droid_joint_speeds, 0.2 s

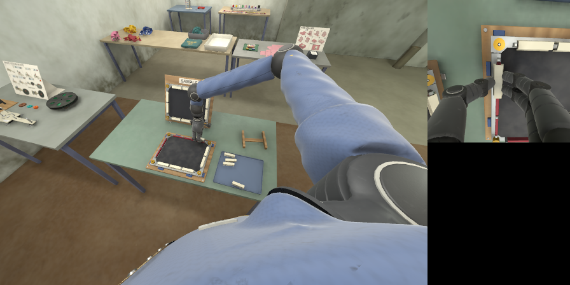R joints 86 35 -112 95 -64 -5 8, 762 -191 78, 0 4 -100, -78 63 3, 12, tips 0 -19 176, 15 15 178, -15 16 177. Torso joints 914. Base. Camera 127 -36 872, 56 -23 -80, -39 -92 0

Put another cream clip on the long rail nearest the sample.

[-0.01, -0.01, -0.01, -0.02, -0.01, 0.00, 0.00, 1.00, 0.000, 0.000, 0.000, 0.000, 0.000, 0.000, 0.000, 0.000, 0.000, 0.000, 0.000, 0.000, 0.00]
